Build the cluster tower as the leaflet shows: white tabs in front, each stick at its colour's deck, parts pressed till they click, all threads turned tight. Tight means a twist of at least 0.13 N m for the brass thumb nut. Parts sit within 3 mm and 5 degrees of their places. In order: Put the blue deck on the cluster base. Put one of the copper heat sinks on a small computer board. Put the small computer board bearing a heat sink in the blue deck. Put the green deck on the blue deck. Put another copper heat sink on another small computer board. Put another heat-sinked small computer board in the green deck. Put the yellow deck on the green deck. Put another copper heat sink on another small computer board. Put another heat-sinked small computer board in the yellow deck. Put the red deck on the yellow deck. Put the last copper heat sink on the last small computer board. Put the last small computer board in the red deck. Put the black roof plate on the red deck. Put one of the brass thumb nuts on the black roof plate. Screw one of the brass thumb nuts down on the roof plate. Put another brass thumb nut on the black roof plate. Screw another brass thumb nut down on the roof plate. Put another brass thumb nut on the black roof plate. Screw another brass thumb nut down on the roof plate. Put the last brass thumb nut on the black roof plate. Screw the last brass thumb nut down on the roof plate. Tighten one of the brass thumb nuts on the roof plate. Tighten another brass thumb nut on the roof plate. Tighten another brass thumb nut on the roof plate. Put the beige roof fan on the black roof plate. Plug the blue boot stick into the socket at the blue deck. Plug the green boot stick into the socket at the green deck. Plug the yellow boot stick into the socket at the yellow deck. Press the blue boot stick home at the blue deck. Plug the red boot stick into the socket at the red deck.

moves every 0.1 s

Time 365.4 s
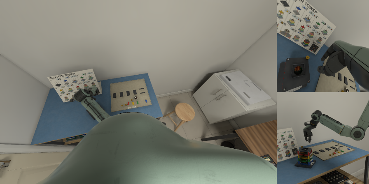C558 R401689352501600500478500598012t519534649i520578651m508553590r487548579e471661269

R517504501500481500500
R519505501500481501500
R521507501500481501500
R523509500500481500500
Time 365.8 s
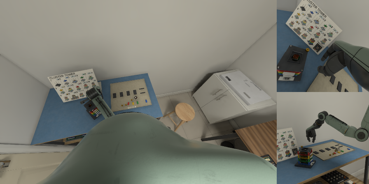C558 R409691352500600500450500587012t519534649i520578651m508553590r487548579e479664266

R526512501500481500500
R529515501499482500500
R534520501499482500500
R539526501500482500500
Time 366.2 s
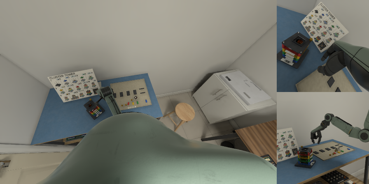C558 R422698353500600500428500569012t519534649i520578651m508553590r487548579e487665264

R543530501500483500500
R545532502500484500500
R545533502500485500500
R545533502500485499500
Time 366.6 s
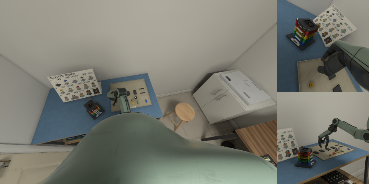C558 R441712353499600500413500549012t519534649i520578651m508553590r487548579e493666261

R542531501500486499500
R535525501500489499500
R524517501500492499500
R511508500
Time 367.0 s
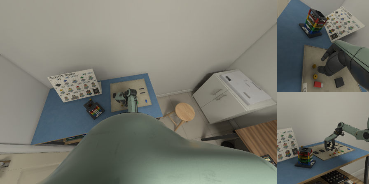C558 R455722354500600500406500534012t519534649i520578651m508553590r487548579e495666263

hold
hold
hold
hold
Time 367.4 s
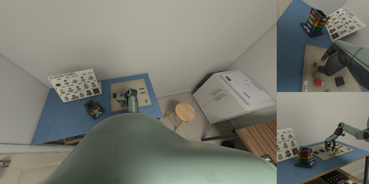C558 R457723354500600500405500533012t519534649i520578651m508553590r487548579e496666263

hold
hold
R499508496500499500500
R497515492
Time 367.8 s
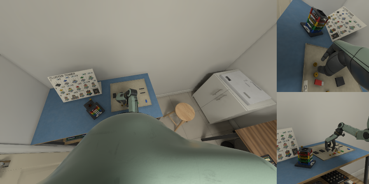C558 R457724353500600500405500532012t519534649i520578651m508553590r487548579e496666263

R497516493
R498514496
R499513498500499501500
R500511499
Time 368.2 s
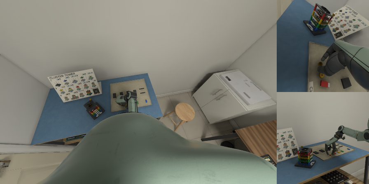C558 R456731351500600500405500531012t519534649i520578651m508553590r487548579e496666261

R500506500500500500500
hold
hold
Rt500502500i500496500
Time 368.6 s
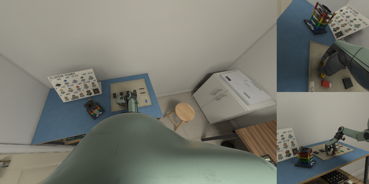C558 R456733351500600500405500531012t519534649i520578651m508553590r487548579e496666262

Rt500505500i501493500
Rt500505500i501492500
Rt500505500i501492499
Rt500501500i501496499
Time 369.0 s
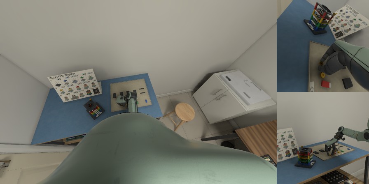C558 R456732351500600500405500531006t519538649i521572651m508553590r487548579e496666261

Rt500505498i501493497m500500499
Rt501510497i502489497m500499496r500500497
Rt501514496i502486496r500500496
Rm500500496
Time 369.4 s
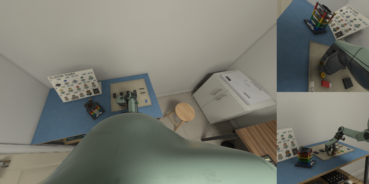C558 R456733351500600500405500531004t519538649i521570651m508552586r487548577e496666261

Rt501514496m500500496r500500497
Rm500500496r500500497
Rm500500496r500500497
Rm500500496r500501497
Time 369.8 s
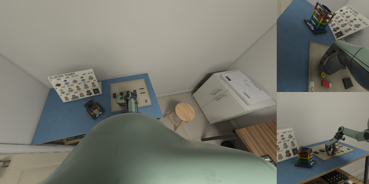C558 R456733351500600500405500531003t519539648i521570651m508552582r487548573e496666261

R500498500m500500496r500501497
R499488500
R497476499500499500500m500501497r500501497
R488469495500494500500
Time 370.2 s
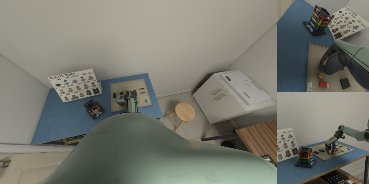C558 R455727351500600500405500531004t519539648i521570651m508553577r487549569e496666261

R478467490500489500500
R470466488499486500500m500501499r500502499
R465467486499484500500
R464467486499483500500
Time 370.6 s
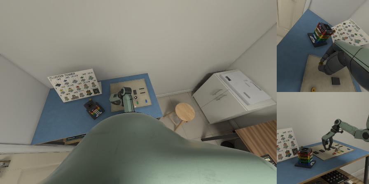C558 R443713346500600500401500511004t519539648i521570651m508554576r487552567e493666264

R464467485499483500500
R464466485499483501500
R464467485499483501500
R463469485499483501500
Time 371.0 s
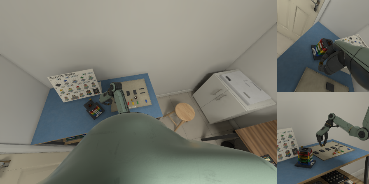C558 R427698339500600500401500486004t519539648i521570651m508554576r487552567e487664271

R461471485499482501500
R461475485499482500500
R461479484499482500500
R460487483499482501500
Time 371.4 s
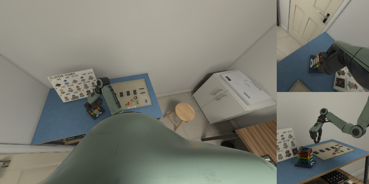C558 R411687332501600500409501460004t519539648i521570651m508554576r487552567e477659280

R459497483500482501500
R459509483500483501500
R461517484500485500500
R472520489500489500500
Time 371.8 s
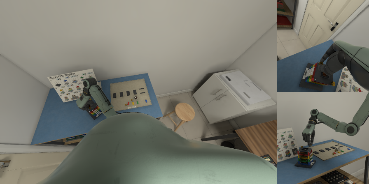C558 R393690324501600500422501437004t519539648i521570651m508554576r487552567e466655283

R484519493500494501500
R494512497
R500504499500499501500
hold
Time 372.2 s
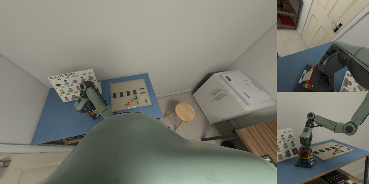C558 R389695322500600500426500433004t519539648i521570651m508554576r487552567e463654284

hold
hold
hold
hold
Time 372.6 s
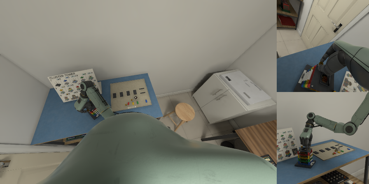C558 R389695322500600500426500433004t519539648i521570651m508554576r487552567e464654284

Rt502513496
hold
hold
R501503500501501501500
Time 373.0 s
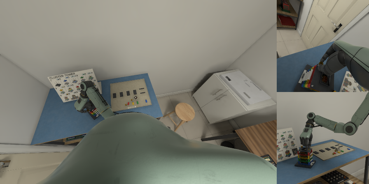C558 R389695322500600500426500433004t520539648i521570651m508554576r487552567e463654284

R502506499
R503506499501500501500
R501505500
hold
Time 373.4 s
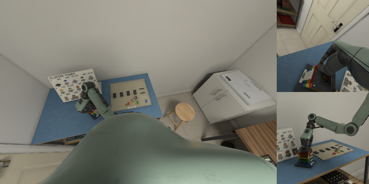C558 R389698322499600501426500433004t520539648i521570651m508554576r487552567e465655282

hold
R500497500
R500492500
R500493500
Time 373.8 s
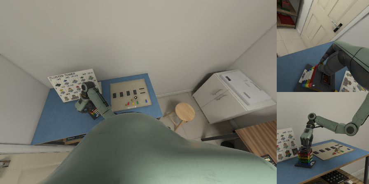C558 R389696322499600501426500433004t520539648i521570651m508554576r487552567e465655282

hold
R500499500
hold
hold
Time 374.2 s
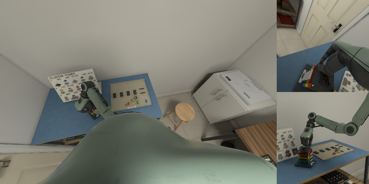C558 R389695322499600501426500433004t520539648i521570651m508554576r487552567e465655282

hold
hold
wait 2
R500503499501500499500
R500506499501500498500
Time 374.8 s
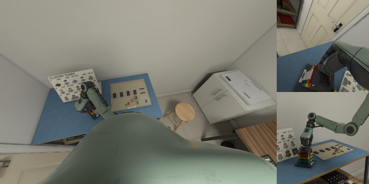C558 R389696322500600502426501433004t520539648i521570651m508554576r487552567e465655282

R500507499
R500506500
hold
hold
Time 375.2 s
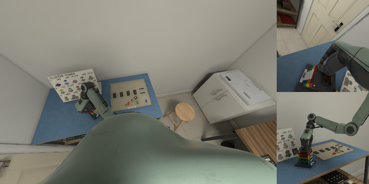C558 R389698322500600502426502433004t520539648i521570651m508554576r487552567e464655282

hold
R500502501500519500500i503485495
R500502501500537501500
R502502499501542501500
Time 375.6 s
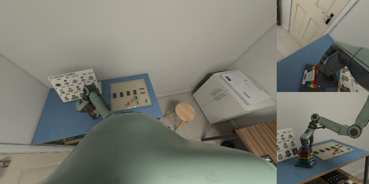C558 R389698322501600502407502463004t520539648i522570651m508554576r487552567e469658277

R502502499501540501500
R500502499501539501500
R500502500501537501500
R500502500501535502500
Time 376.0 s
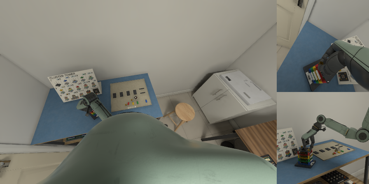C558 R390698322501600502402501519004t520539648i522570651m508554576r487552567e478664264

R500502500501534502500
R500502499500533501500
R500502500500532501500
R500502500501532501500
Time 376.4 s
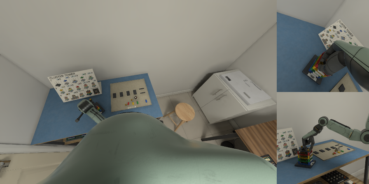C558 R389698322500600502423499564004t520539648i522570651m508554576r487552567e481666257

R500502500501533500500
R500502500501533500500
R500502500501533500500
R500502499500534500500
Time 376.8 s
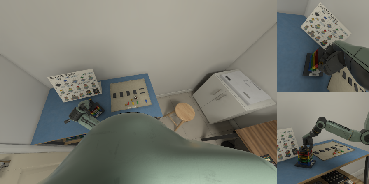C558 R389698322500600502463498593004t520539648i522570651m508554576r487552567e478665256

R500502499500536501500
R500502500500537501500
R500502500500539500500
R499502500500541500500
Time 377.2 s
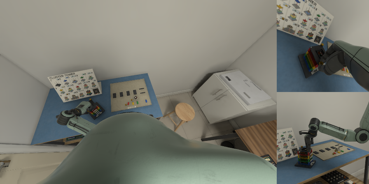C558 R389698322499600502519498598004t520539648i522570651m508554576r487552567e467662258

R499502500500541500500t502512497i501488496
R500502500499528499500t501505499i500495499
R501503500497510499500t500499500i501500500
R502503500497488500500i501501500
